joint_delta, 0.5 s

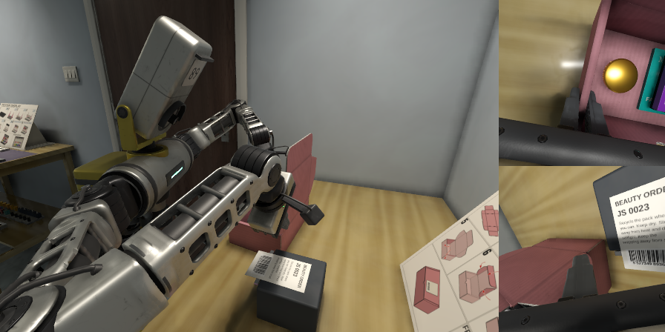R joints 101 64 -79 121 -69 68 -98, 397 -133 142, 23 57 -79, -30 -73 -61, 0. L joints 126 55 -115 132 95 -70 52, 373 170 55, 27 -10 -96, -37 -93 0, 9. Torso joints 239. Base. Camera 381 -592 436, -12 93 -34, 99 12 -1

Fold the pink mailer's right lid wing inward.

R529514483564499476553501 L494498495498497502502497 B500500500
